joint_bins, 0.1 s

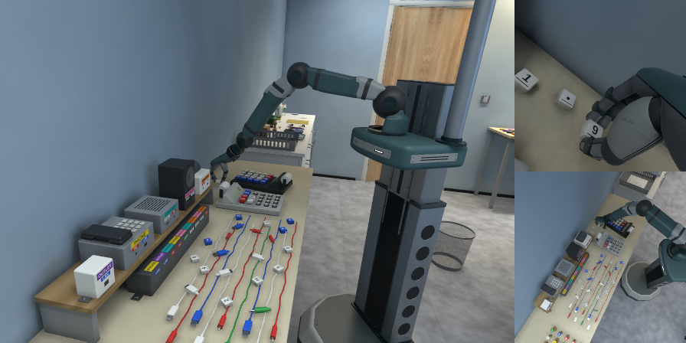R joints 41 72 76 -7 -4, 582 -431 845, 1 -6 -100, 79 -61 4, 19, tips 15 28 124, 24 61 126, 7 63 125. Torso joints 776. Base. Camera 846 963 1373, -29 -90 -32, -96 29 5

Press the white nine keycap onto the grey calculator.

126 114 155 110 128 11 128 128 128 128 128 128 128 128 128 128 128 128 128
